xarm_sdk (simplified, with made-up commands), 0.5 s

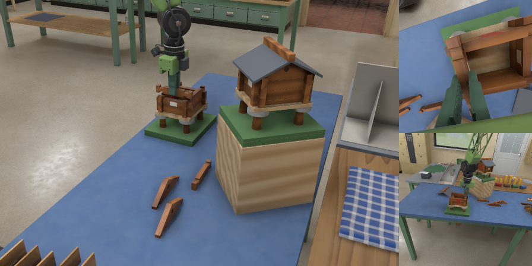R 798 191 149, 0 0 -100, 46 89 0, 13. Base. Camera 808 -998 676, 5 87 -49, 100 -5 2
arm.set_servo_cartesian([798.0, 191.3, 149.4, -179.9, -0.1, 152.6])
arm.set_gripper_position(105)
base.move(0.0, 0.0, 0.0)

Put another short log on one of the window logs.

arm.set_servo_cartesian([797.9, 191.2, 132.0, -179.9, -0.1, 152.6])
arm.set_gripper_position(0)
base.move(0.0, -0.1, 0.0)
